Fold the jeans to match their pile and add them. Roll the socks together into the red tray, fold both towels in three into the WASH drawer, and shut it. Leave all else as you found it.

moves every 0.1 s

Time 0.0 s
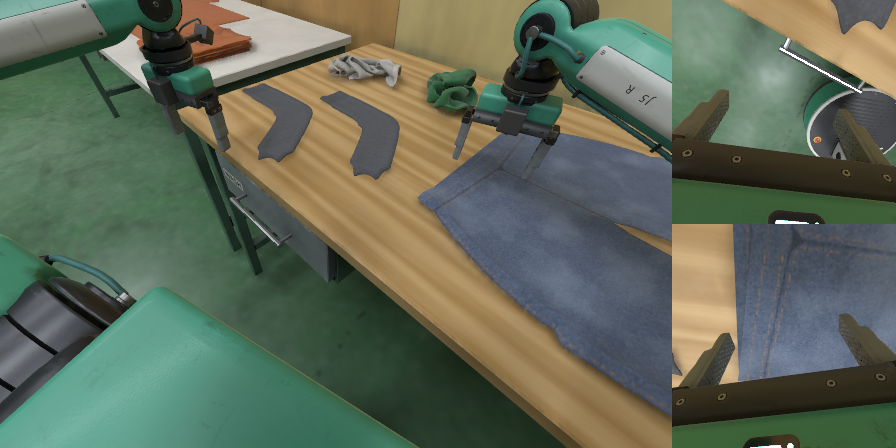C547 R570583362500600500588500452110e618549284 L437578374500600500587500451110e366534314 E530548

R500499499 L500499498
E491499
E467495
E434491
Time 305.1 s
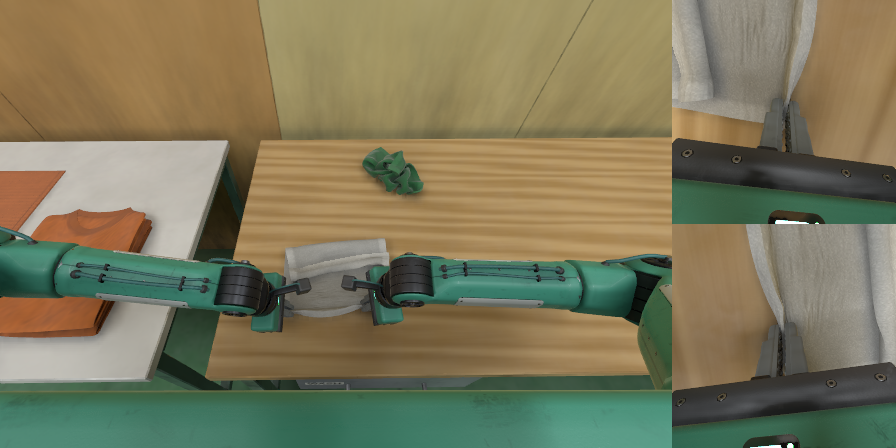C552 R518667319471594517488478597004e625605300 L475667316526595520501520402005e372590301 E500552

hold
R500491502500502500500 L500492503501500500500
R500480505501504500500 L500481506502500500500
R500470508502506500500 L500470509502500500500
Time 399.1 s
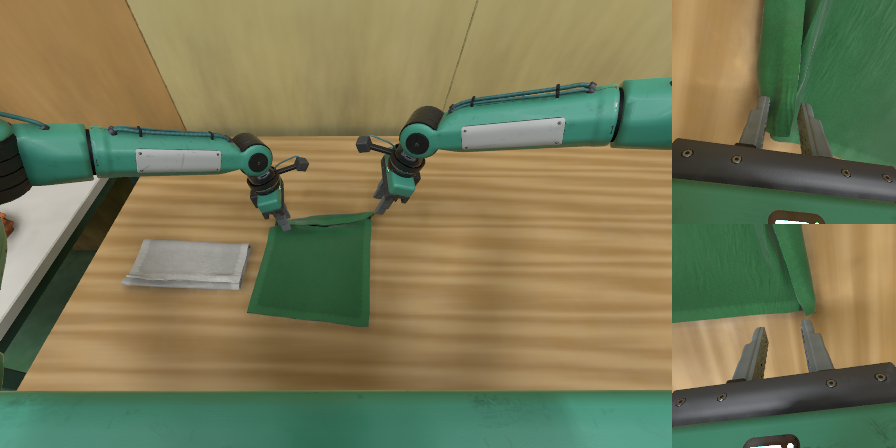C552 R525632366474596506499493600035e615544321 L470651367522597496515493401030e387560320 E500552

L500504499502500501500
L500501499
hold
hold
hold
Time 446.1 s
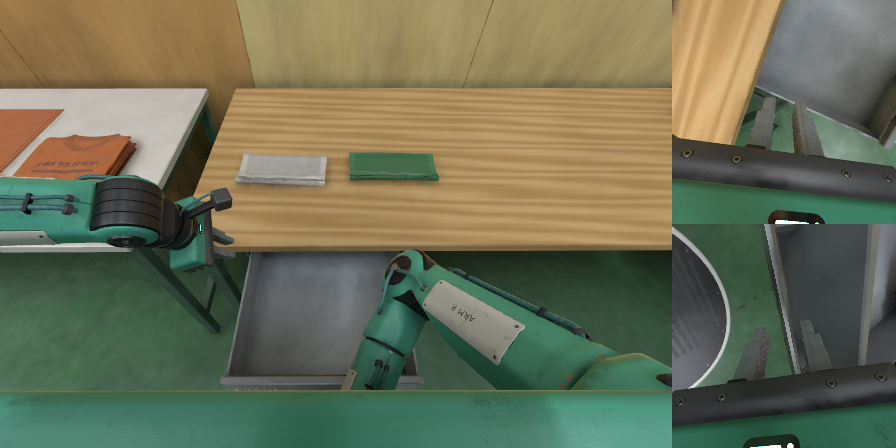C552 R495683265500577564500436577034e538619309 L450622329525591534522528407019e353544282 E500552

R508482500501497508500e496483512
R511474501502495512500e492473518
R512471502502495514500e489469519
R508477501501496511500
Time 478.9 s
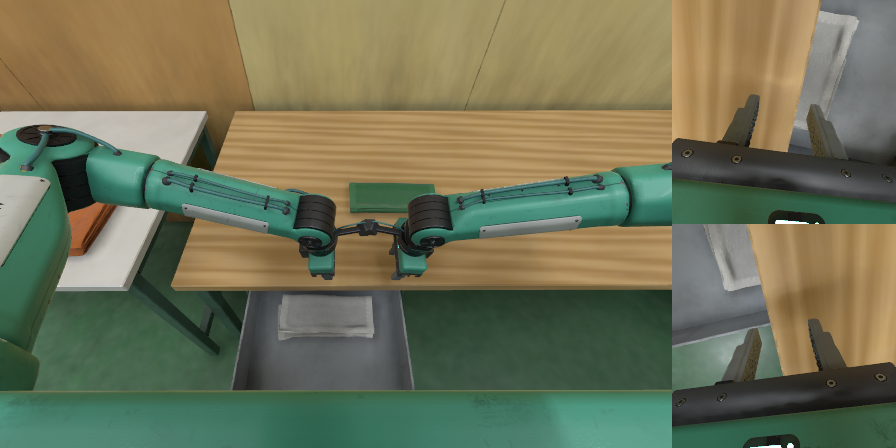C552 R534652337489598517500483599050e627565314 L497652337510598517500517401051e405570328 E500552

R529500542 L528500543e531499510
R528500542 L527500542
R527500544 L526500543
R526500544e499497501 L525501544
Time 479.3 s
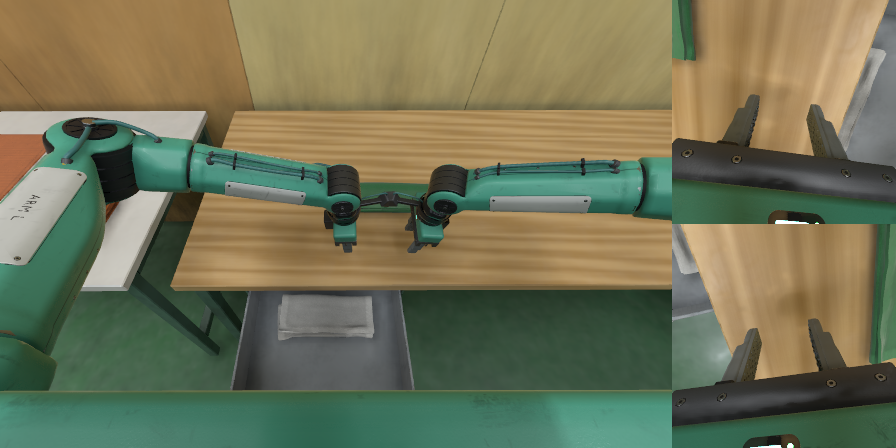C552 R547652358489598516500484599050e631563311 L510652358510598517500517401051e418570331 E500552

R524501544501500500500e497497503 L523501545
R522501544 L522501545
R521505545 L520505545
R519508545 L517509544
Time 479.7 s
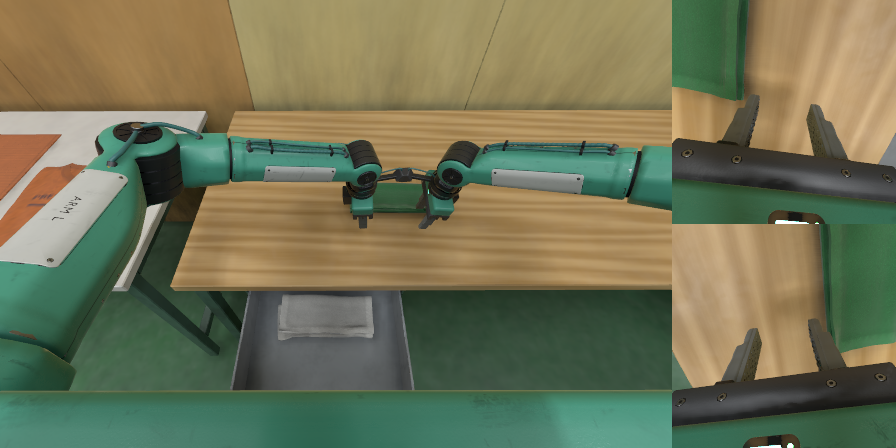C552 R556653375489598517500483599050e629563312 L519653375510598517500517401051e432573333 E500552

R516512542 L514512542
R512512537 L512513537e539513496
R509511528 L508512528
R506508520 L505508521
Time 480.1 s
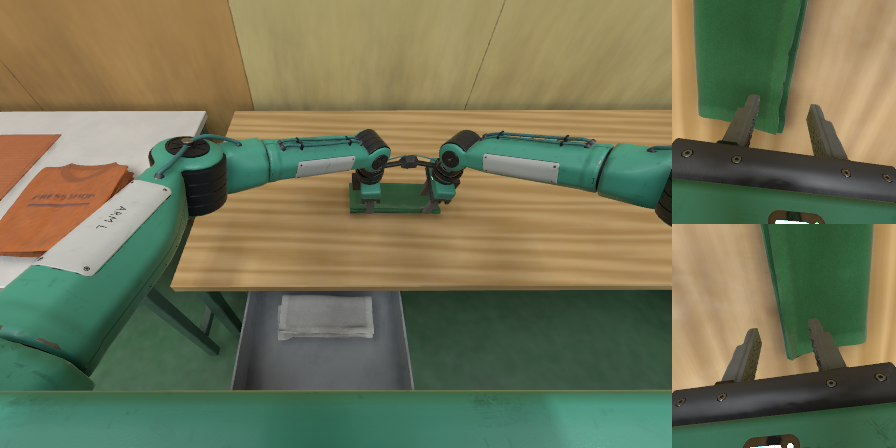C552 R563659393489598516500484599050e622568316 L526659393510598516500517401051e447578331 E500552

R502504510 L502505511
R500500503
hold
hold
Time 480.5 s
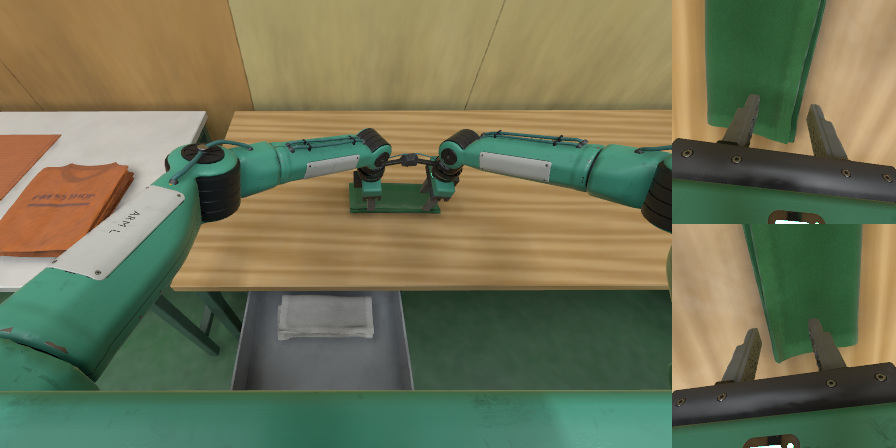C552 R564661396489598517500483599050e621570317 L527661396510598517500517401051e450580331 E500552

hold
hold
L498499499
R498498499
hold
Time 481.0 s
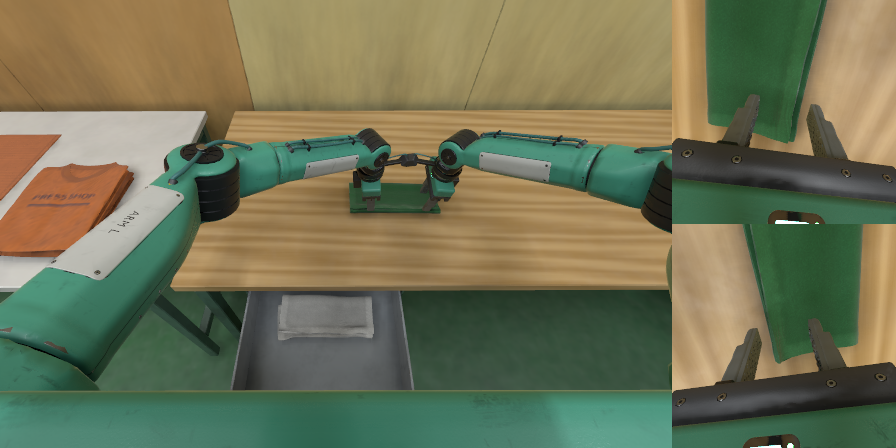C552 R563661396489598517500483599050e621570317 L526661396510598517500517401051e450580331 E500552

hold
R499499498
hold
R499504499e496501502 L499504499
R499513500500499500500e491507506 L498513498500499500500
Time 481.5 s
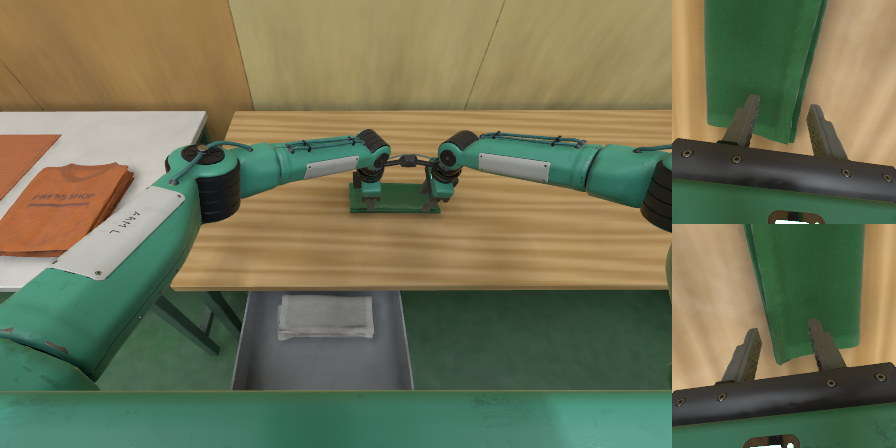C552 R563662396489598517500483599050e620569318 L526662396510598517500517401051e450580331 E500552

R499515501 L498515498
R500508500 L499508499
hold
hold
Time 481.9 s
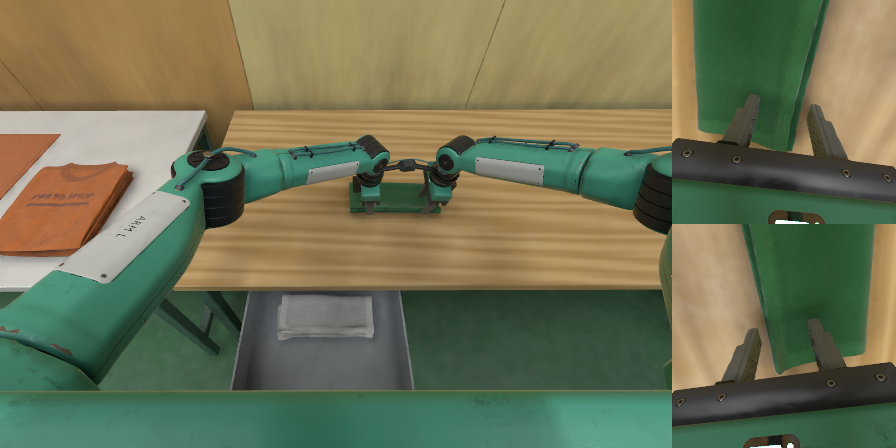C552 R563665397489598517499483599050e619571318 L526665396510598517501517401051e452582330 E500552

hold
R499499499
R499500499
R499503499 L499503498
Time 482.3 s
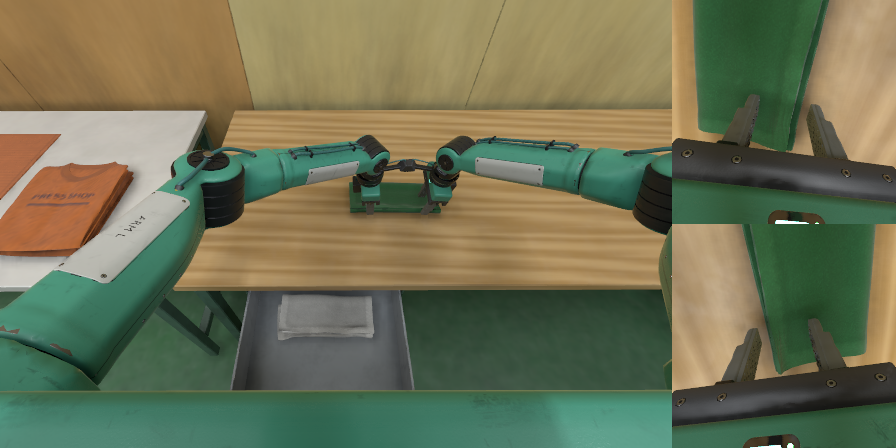C552 R563665397489598517499483599050e619571318 L526665396510598517501517401051e452582330 E500552

R499507499 L499507498
R499509499 L499509498
R499508499 L499509499
R499505499
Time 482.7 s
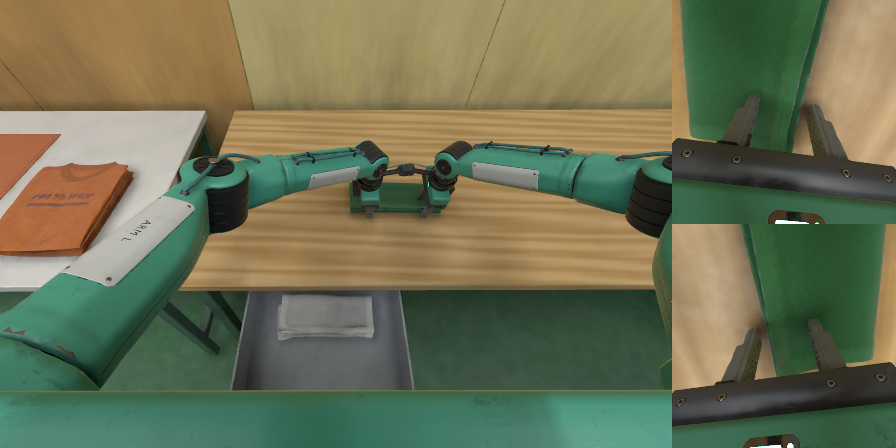C552 R563669397489598517499483599050e618573318 L526669396510598517501517401051e453585329 E500552

hold
hold
hold
R499499503504500499484 L499500503504499500484
R499498506507500499500 L499499506506500500500
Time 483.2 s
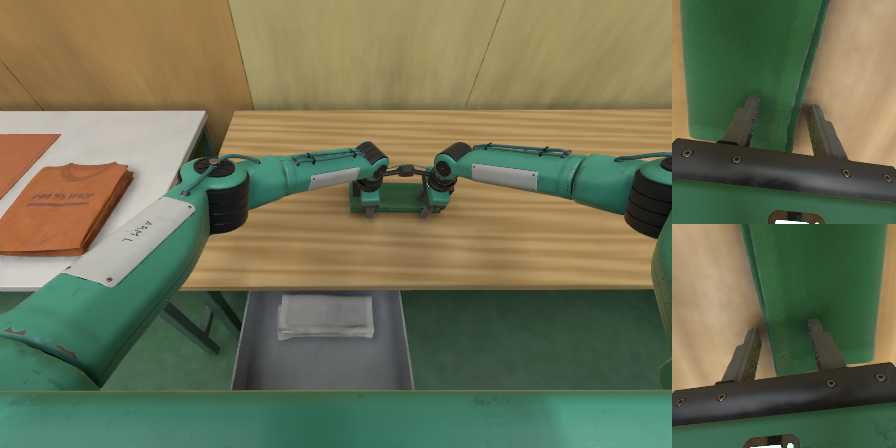C552 R563670397489598519499481598042e618574319 L526669397510598519502519402051e453585329 E500552

R499498504505500500500 L498499505505500500500
L499499501502500500497
L499499499
hold
hold
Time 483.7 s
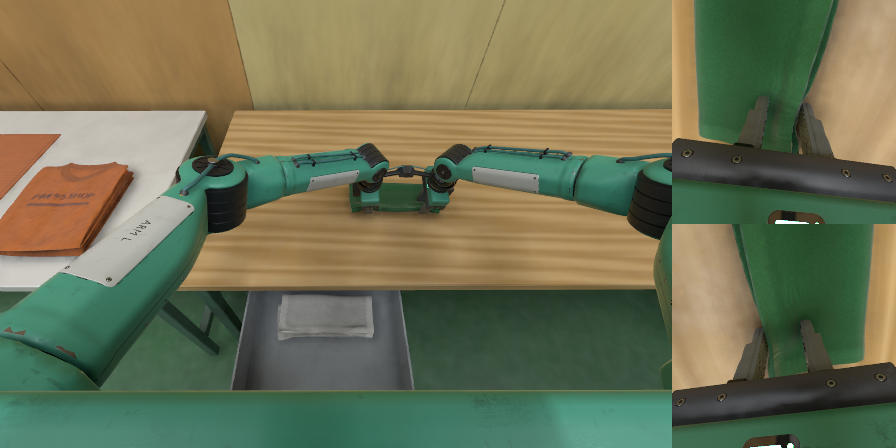C552 R563669399489597523499477597034e618574318 L526669398510597523501523403032e452585329 E500552

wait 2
L499499499500500499503
L499500498
hold
L499499498500500500497
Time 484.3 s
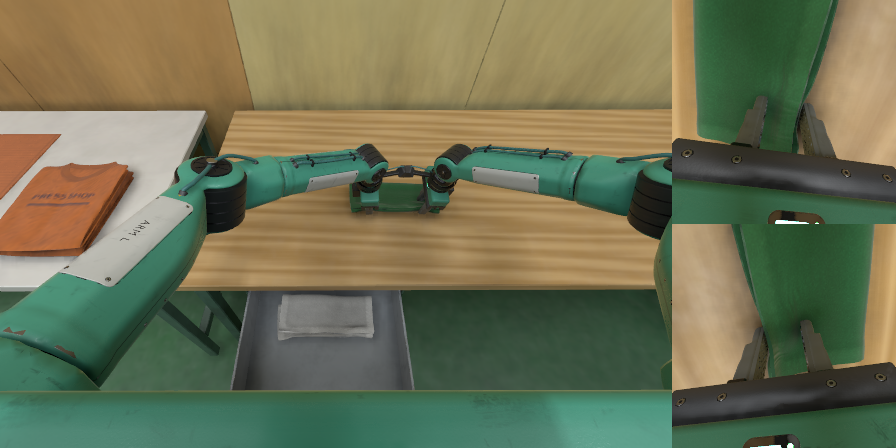C552 R563669399489597523499477597034e618574318 L526670398510597523501523403035e452585329 E500552

hold
hold
hold
hold
R499499502505500500490 L498499502506500500490e500497501
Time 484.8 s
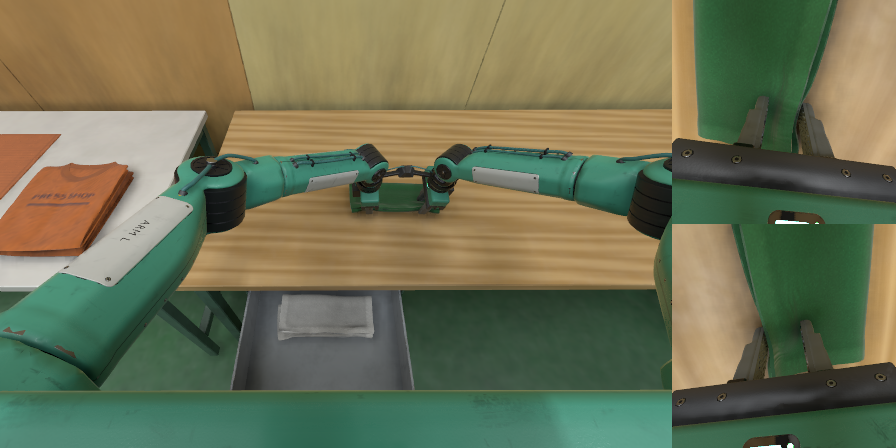C552 R563669399489597523499477597034e618574318 L526670398510597523501523403032e452585329 E500552

R499499505510500500500 L498499504510500500500
R500498503508500500492 L499498503508500500500
R500499500
hold
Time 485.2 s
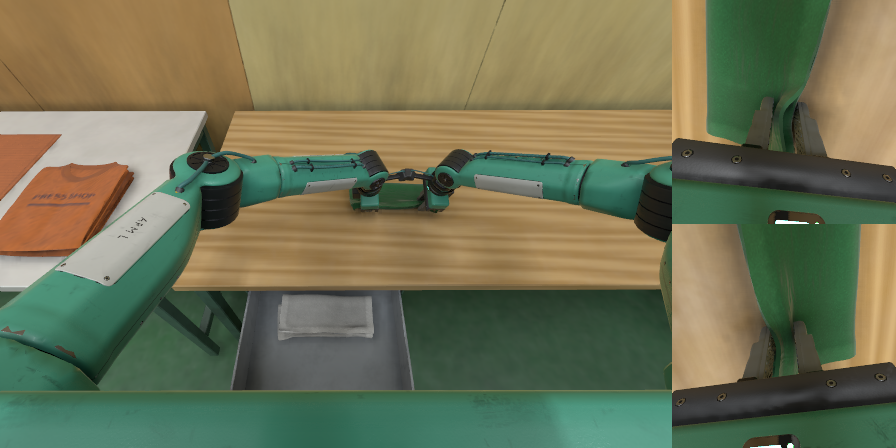C552 R563669400489594532499468595021e620574317 L526670400510594533501533405023e450583330 E500552

hold
hold
hold
R499499500504500499490 L498499500504500500490
R499499501508500499490 L498499501508500500490
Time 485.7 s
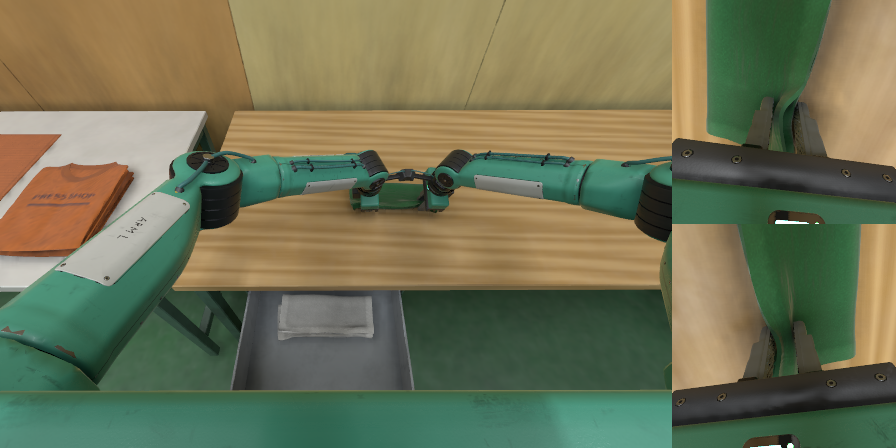C552 R563669400489593534499466594015e620574317 L526670400510593534501534406020e450583330 E500552

R500498501510500500493 L499498502510500500490
R500498501509499500493 L499498502509500500493
R500499501506500500494e500500500 L499499501505500500495
R499500500502500500494
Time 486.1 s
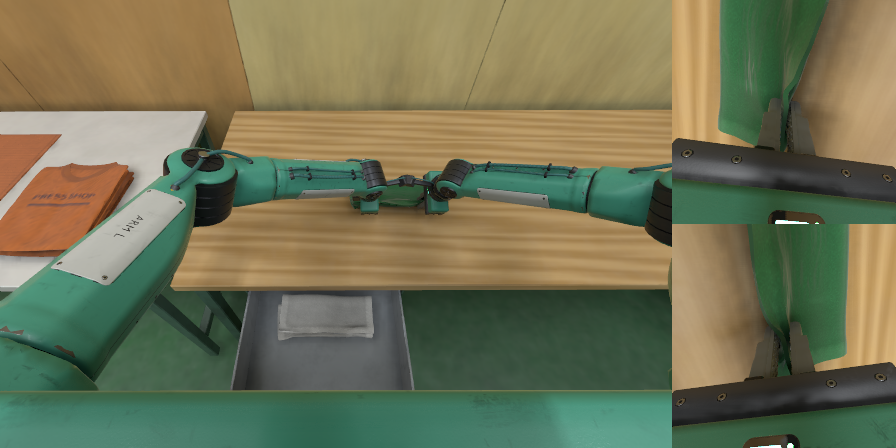C552 R563669401488589544499455589013e623574315 L526669401510589545501545411008e448582331 E500552

R499499500500500500494
hold
hold
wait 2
R500495501 L499495500501500500500
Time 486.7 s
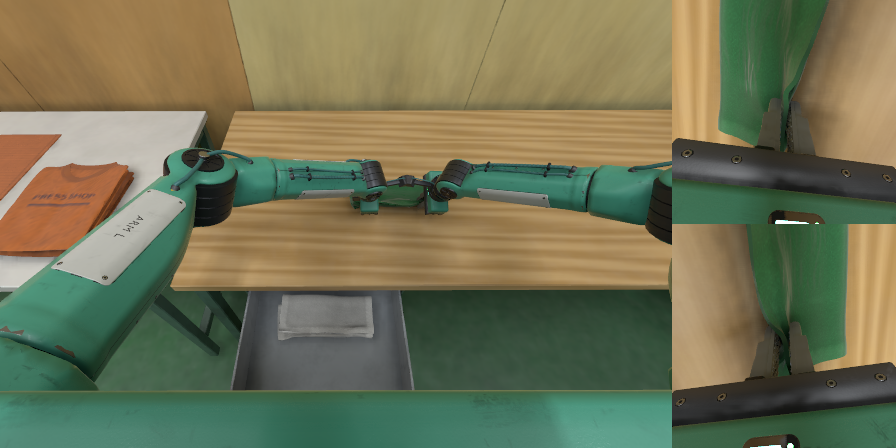C552 R563669401488589545499455589012e623574315 L526669401510589545501545411008e448582331 E500552

R500490503501500499500 L499490502
R499484504502500499500 L498484504501500500500
R498480503502500500500 L498481504502500500500
R498478501502500500500 L498478502e498487503
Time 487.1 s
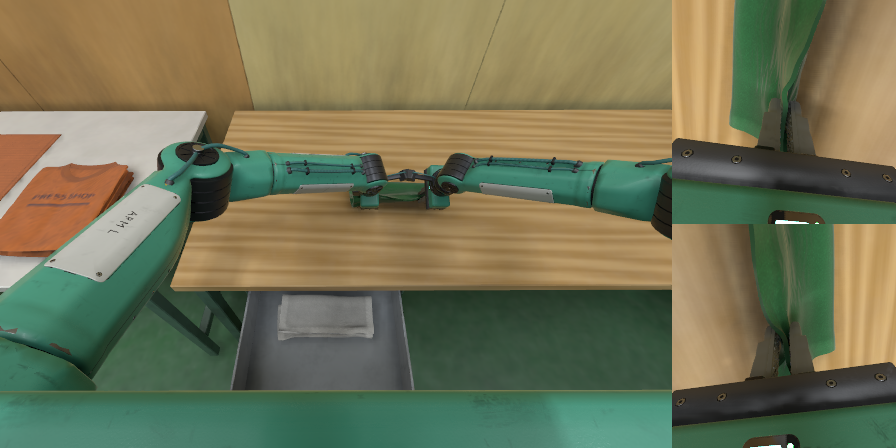C552 R563664403489588546499453588012e624571315 L526664402510588546501547411008e446579331 E500552

R498478500502500500500 L498479499502500500500e499486504
R498479500502500500500 L497479499502499500500
R498480500502500500500 L497480499502500500500
R498483500 L498483500502500500500
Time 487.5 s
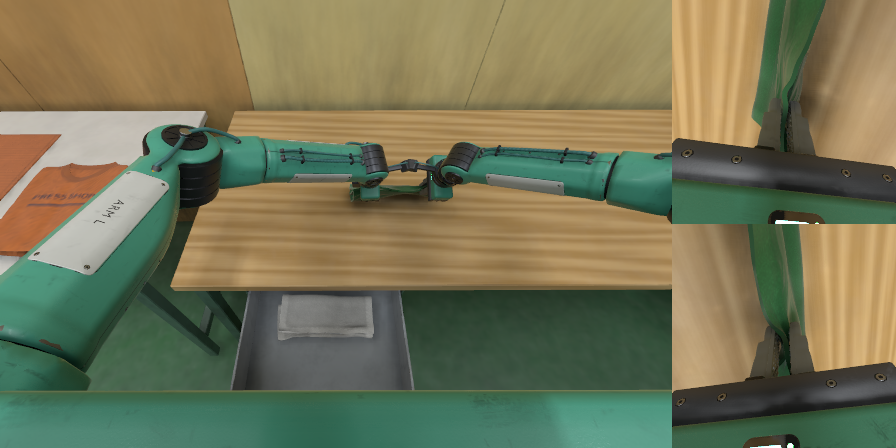C552 R562655403488587548499451587012e626567314 L525655402510587549501549413008e444573333 E500552

R498488499501500500500 L497488500
L498494499
R499497499
hold
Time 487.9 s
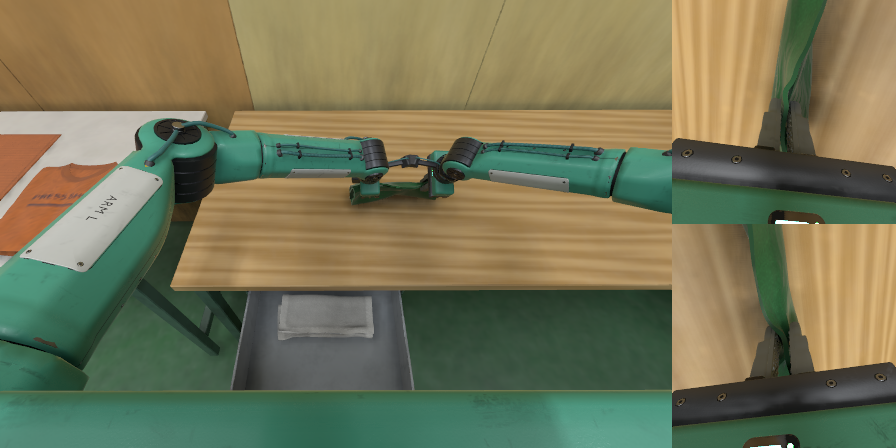C552 R562652403488586549499451587012e626566313 L525653403510586549501549413008e443571333 E500552

hold
hold
R496491494 L496490494
R493482489 L493481489
R489473483 L488473484
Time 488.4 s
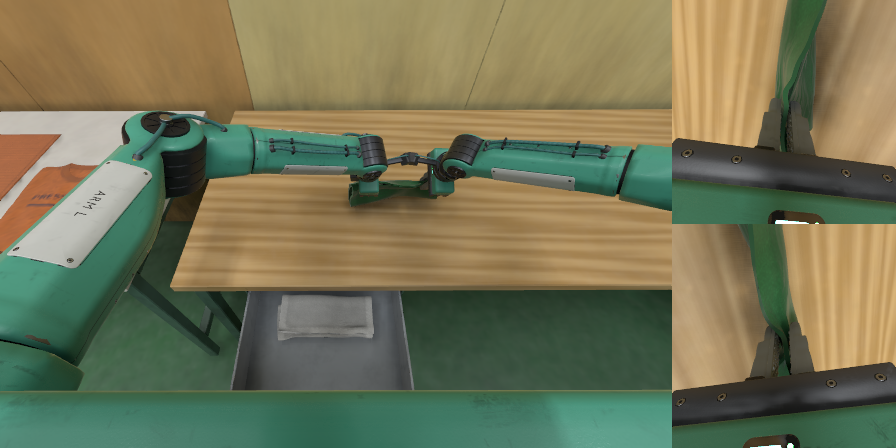C552 R560648401488586549499450587012e628565312 L523648400510586549501550413008e440569333 E500552

R485471478e505486497 L485472479
R481477474e503489498 L482477474
R479485470e503494498 L479485470
R476492467e500500500 L477493467e473490498
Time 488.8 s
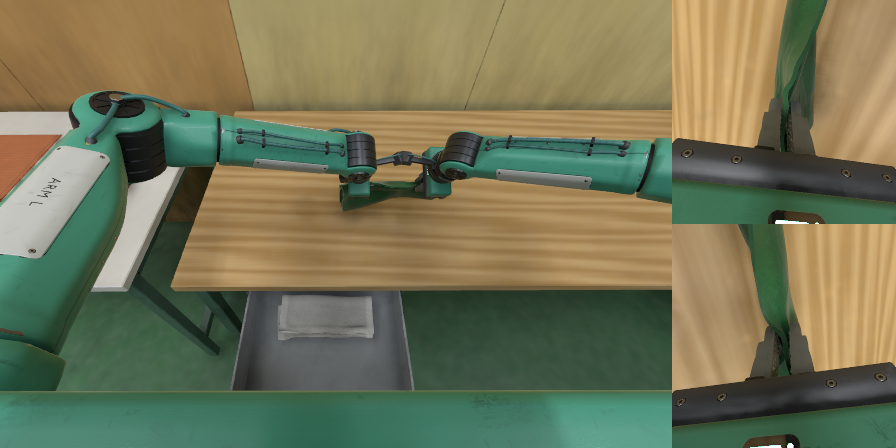C552 R553639390488586549499450587012e630559311 L516639389510586550501550413008e428561334 E500552

R475496467e498503502 L476497467e472492496
R475497467e495501504 L475497468e474492496
R475500467 L474500467
R474498468 L475498468
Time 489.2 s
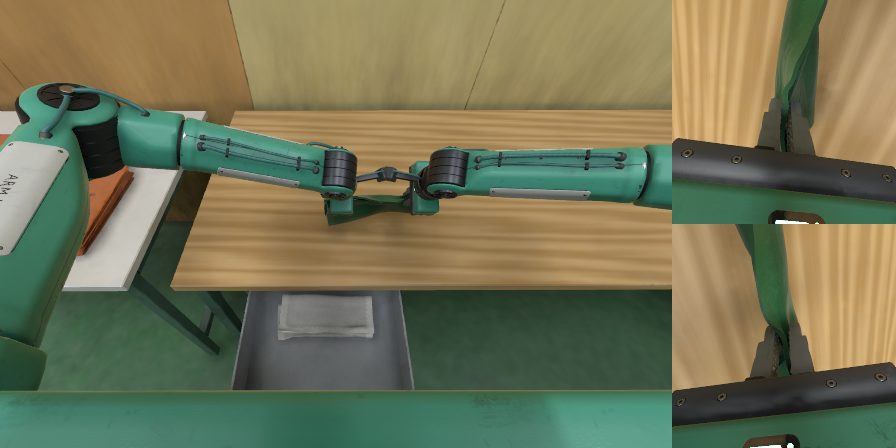C552 R543639376488586549499450587012e630561312 L506639376510586550501550413008e416558332 E500552

R474498467 L475498467
R475498466 L476499466
R476499467 L476499466500501501500
R476499466500501500500e487504510 L477499466e478499493
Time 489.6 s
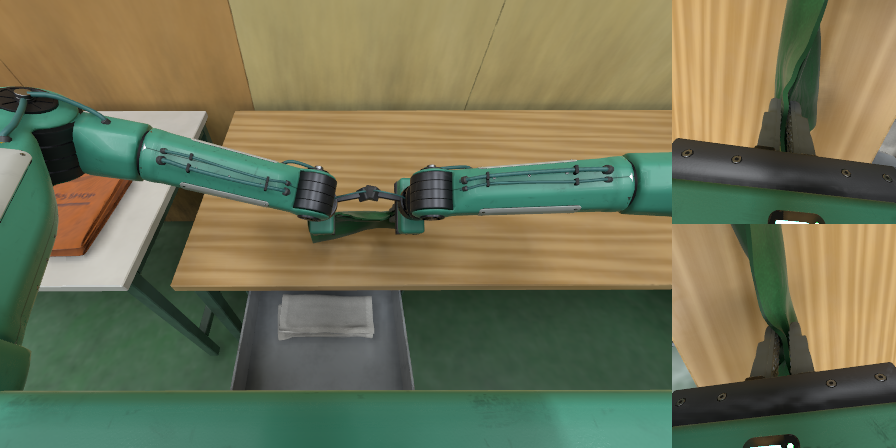C552 R533639362488586549499450587012e627563314 L496639362510586550500550413008e405558329 E500552

R477499465e485503511 L478499466e479498493
R478499465 L479500465e481500492
R480500464 L480501464e481502492
R481501464 L482501464e484502493
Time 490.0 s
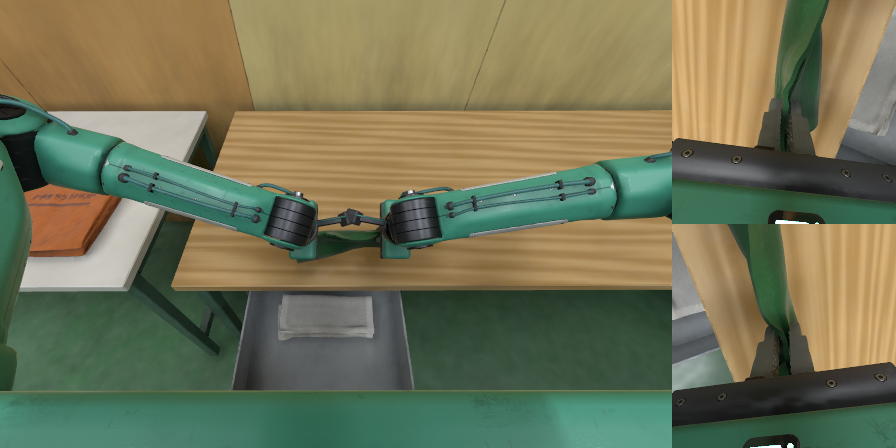C552 R526639350489586550500450587011e621565318 L489639349510586550500550413008e397558325 E500552

R481503463 L482502463
R482504463 L482504463
R483504463 L484505463
R484507462 L484507463
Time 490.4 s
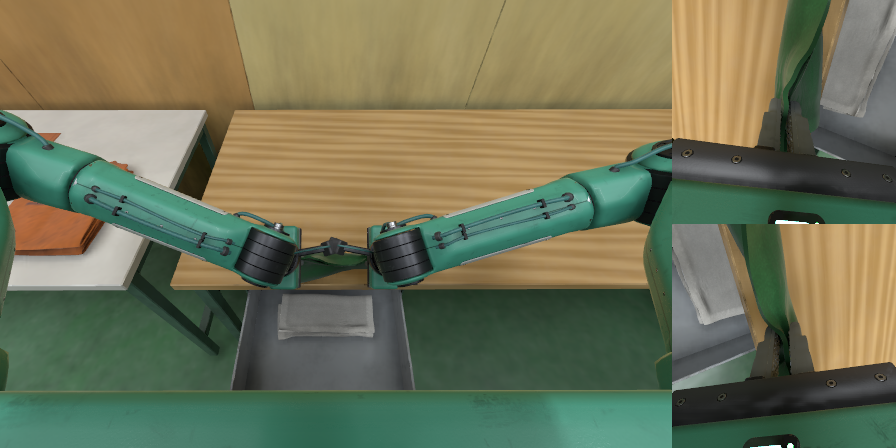C552 R518640332489586549500450587011e614570322 L481640332510586550500550413008e391559322 E500552

R485509463e476516509 L485509463
R486511464 L487511463
R488514464 L490514464
R493520466 L493520466e503524498
